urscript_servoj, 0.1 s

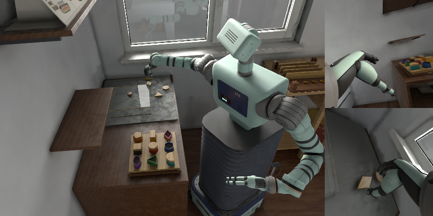R joints -29 50 53 84 59 -81 68, 137 -788 97, 0 1 -100, 9 -100 -1, 54, tips 13 6 104, 20 72 105, 5 73 105. L joints -24 20 24 136 117 -67 -7, 308 248 164, 27 -74 -62, -84 14 -53, 81, tips 13 10 103, 18 -89 104, 3 -90 105. Torso joints 202. Base. Camera 815 569 1005, -38 -67 -63, -84 53 -6
servoj([-0.5040, 0.8680, 0.9220, 1.4699, 1.0382, -1.4126, 1.1882]) # right
rq_move(86) # right
set_thumb([0.013, 0.006, 0.104]) # right
set_index([0.020, 0.072, 0.105]) # right
set_middle([0.005, 0.073, 0.105]) # right
servoj([-0.4251, 0.3407, 0.4214, 2.3660, 2.0366, -1.1697, -0.1294]) # left
rq_move(0) # left
set_thumb([0.013, 0.010, 0.103]) # left
set_index([0.018, -0.089, 0.104]) # left
set_middle([0.003, -0.090, 0.105]) # left
set_torso([0.202])
set_base([0.000, 0.000, 0.0000])

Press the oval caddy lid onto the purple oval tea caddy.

servoj([-0.3770, 0.9433, 0.8871, 1.2067, 0.9218, -1.4298, 1.3384]) # right
rq_move(85) # right
set_thumb([0.013, 0.007, 0.104]) # right
set_index([0.020, 0.073, 0.105]) # right
servoj([-0.4250, 0.3411, 0.4212, 2.3662, 2.0357, -1.1695, -0.1285]) # left
